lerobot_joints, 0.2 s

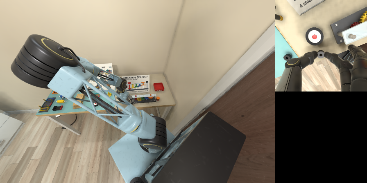R joints -41 43 -58 137 -113 -39 -98, 488 -63 845, -1 0 -100, -88 -47 1, 19, tips 0 -23 175, 30 94 176, 0 19 177, -30 95 176. Torso joints 480. Base. Camera 1 156 1627, 50 -41 -77, -63 -78 0
{"j1.pos": -41.4, "j2.pos": 42.8, "j3.pos": -58.4, "j4.pos": 137.0, "j5.pos": -113.0, "j6.pos": -38.8, "j7.pos": -98.4, "grip.pos": 12, "thumb_x.pos": 0.0, "thumb_y.pos": -23.0, "thumb_z.pos": 175.5, "index_x.pos": 30.3, "index_y.pos": 94.0, "index_z.pos": 175.9, "middle_x.pos": 0.0, "middle_y.pos": 19.2, "middle_z.pos": 177.5, "ring_x.pos": -30.3, "ring_y.pos": 94.7, "ring_z.pos": 176.5, "t1.pos": 479.9, "forward.pos": 0.0, "left.pos": 0.0, "turn_left.pos": 0.0}

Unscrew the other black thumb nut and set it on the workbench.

{"j1.pos": -40.2, "j2.pos": 44.1, "j3.pos": -55.9, "j4.pos": 137.1, "j5.pos": -109.3, "j6.pos": -37.9, "j7.pos": -98.2, "grip.pos": 3, "thumb_x.pos": 0.0, "thumb_y.pos": -6.3, "thumb_z.pos": 168.7, "index_x.pos": 30.3, "index_y.pos": 94.1, "index_z.pos": 175.8, "middle_x.pos": 0.0, "middle_y.pos": -5.7, "middle_z.pos": 166.6, "ring_x.pos": -30.3, "ring_y.pos": 94.4, "ring_z.pos": 176.6, "t1.pos": 480.1, "forward.pos": 0.0, "left.pos": 0.0, "turn_left.pos": 0.0}
